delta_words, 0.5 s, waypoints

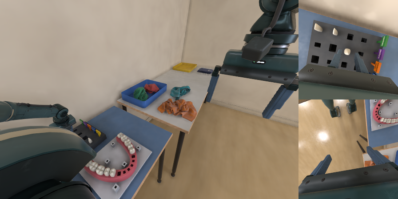R 219 153 230, 0 100 0, -82 0 58, 110. L -514 531 473, -29 94 18, 53 0 85, 39. Base. Camera 646, 0 52 85, 100 0 0

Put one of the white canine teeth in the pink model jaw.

R right 0 L left 5 down 56 away 2 tipaway 0 B500500500
